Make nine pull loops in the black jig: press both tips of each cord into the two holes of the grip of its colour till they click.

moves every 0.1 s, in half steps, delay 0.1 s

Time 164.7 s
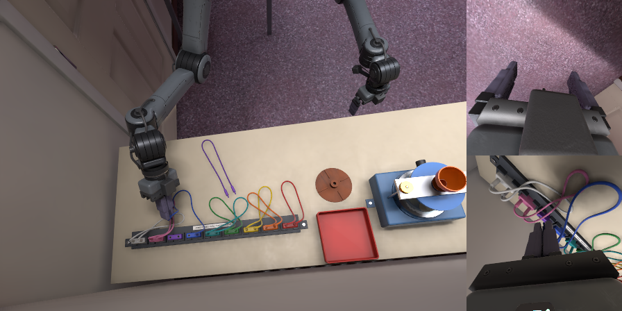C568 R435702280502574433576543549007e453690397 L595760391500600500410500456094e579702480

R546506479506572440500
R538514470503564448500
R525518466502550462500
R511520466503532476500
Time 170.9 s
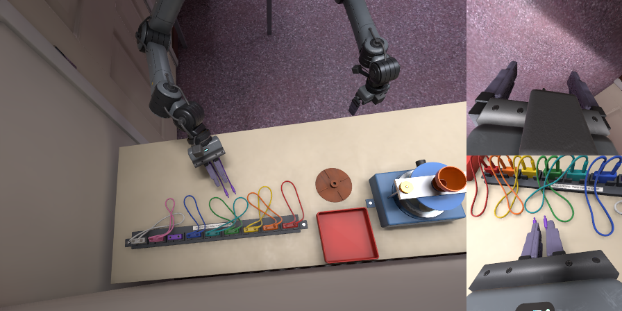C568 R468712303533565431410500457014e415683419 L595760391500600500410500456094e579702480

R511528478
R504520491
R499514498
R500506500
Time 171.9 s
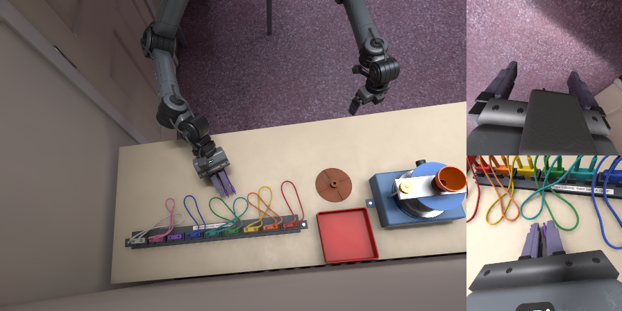C568 R470716300533564431410500457014e417684418 L595760391500600500410500456094e579702480

hold
hold
hold
hold
hold
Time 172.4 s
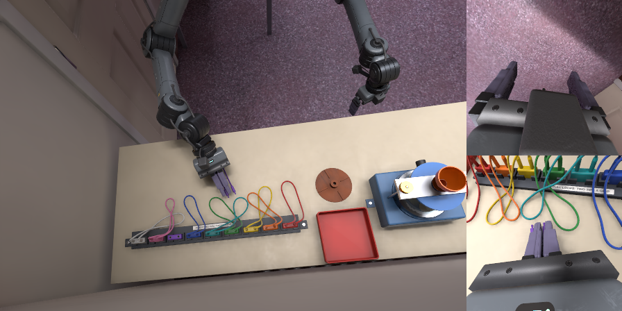C568 R470716300533564431410500457007e417684418 L595760391500600500410500456094e579702480

R497494499504506495500
R495482498508516486500
R490464494516534471500
R484456488523554455500e543522483
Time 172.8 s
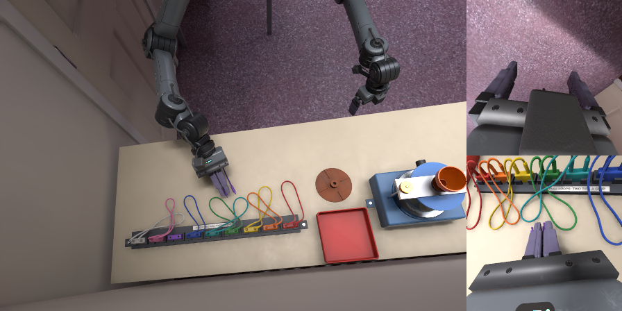C568 R468711299530565430405518476007e420686417 L595760391500600500410500456094e579702480

R476456481528568443500e560528476
R470464478530578435500e568526469
R463476475531582432500e571522468
R462488473529584432500e574518468
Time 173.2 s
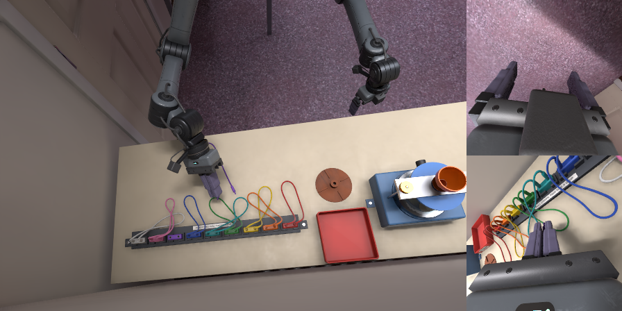C568 R461704294522568430429560537007e434691411 L595760391500600500410500456094e579702480

R459492472526586431500e577516469
R459494472524586432500e578510468
R459496472520586432500e577504469
R459494470518588433500e570500473
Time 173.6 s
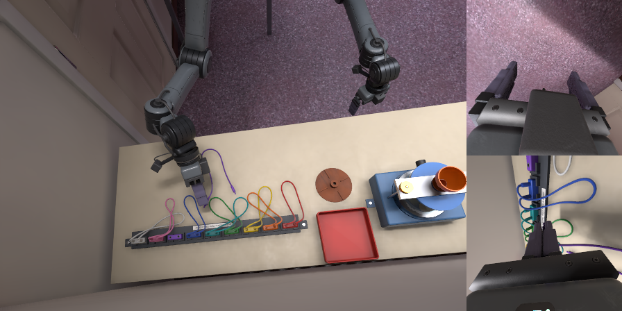C568 R452703288514571431503569572006e451694404 L595760391500600500410500456094e579702480

R457494471518588433500
R454494471515588432500
R451496470512590434500
R452498472510590435500
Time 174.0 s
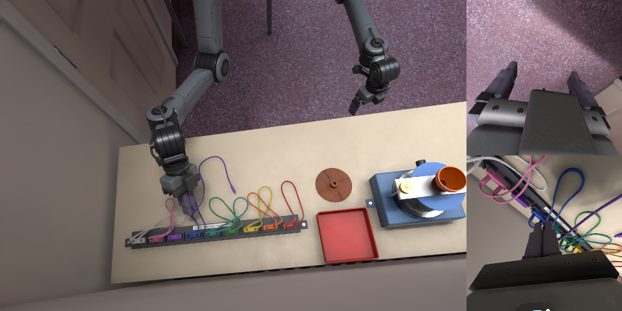C568 R443702281506574433577539550006e462692398 L595760391500600500410500456094e579702480

R457504467507586439500
R464510463505578447500
R475516459503560460500
R487520459502542474500
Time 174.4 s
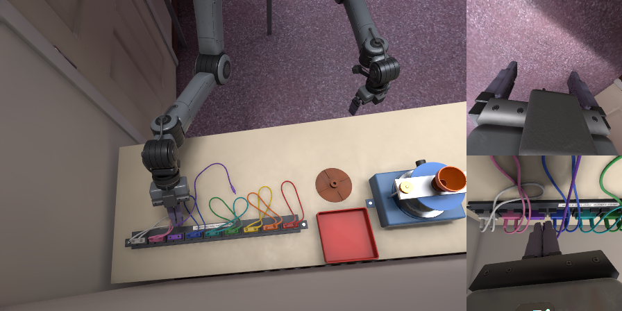C568 R437705274500576435599506508006e462689393 L595760391500600500410500456094e579702480

R493516472501522486500
R497510486500508496500
R499504494
R499502498500502500500
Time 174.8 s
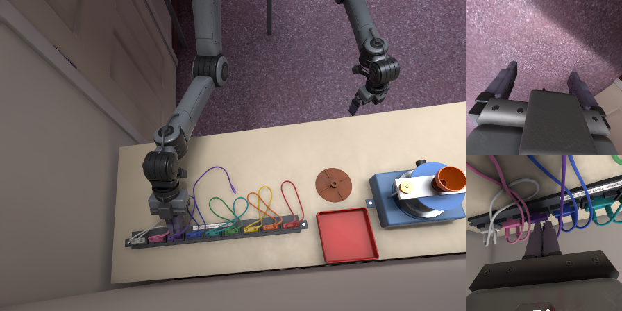C568 R436707270498577436600500498006e461687390 L595760391500600500410500456094e579702480

hold
R500498500
hold
hold
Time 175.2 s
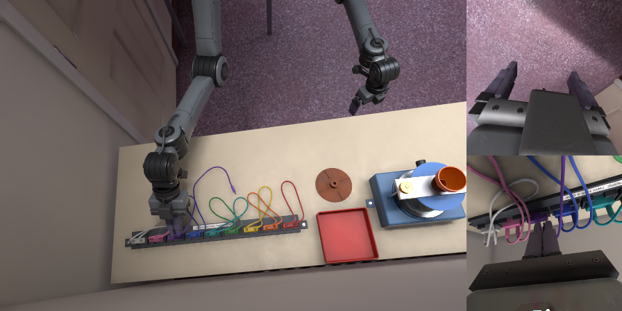C568 R436707270498577436600500497006e461687390 L595760391500600500410500456094e579702480

hold
hold
hold
hold
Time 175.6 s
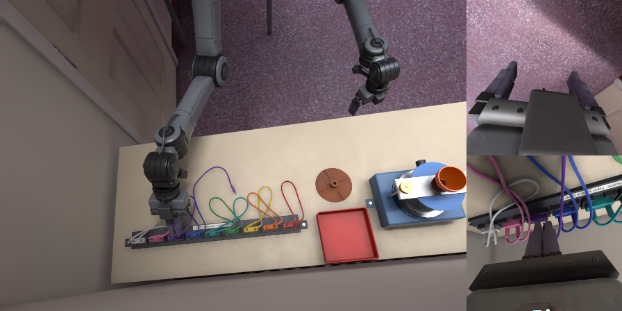C568 R436707270498577436600500497006e461687390 L595760391500600500410500456094e579702480

R500502500
R500506500
R500510500
R498512501
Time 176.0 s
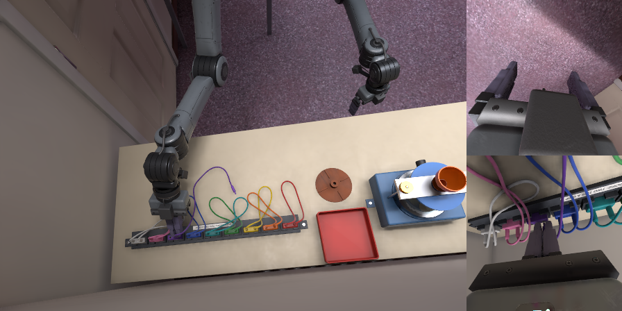C568 R436708270498577436600500497006e461687390 L595760391500600500410500456094e579702480

R499514503
R502520504
R501526506
R502530508
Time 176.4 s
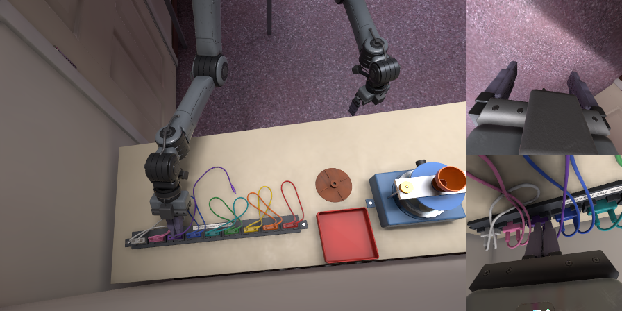C568 R436710270498575434600500497006e461688392 L595760391500600500410500456094e579702480

hold
R502522508
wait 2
R501514506
R501506502504500500510
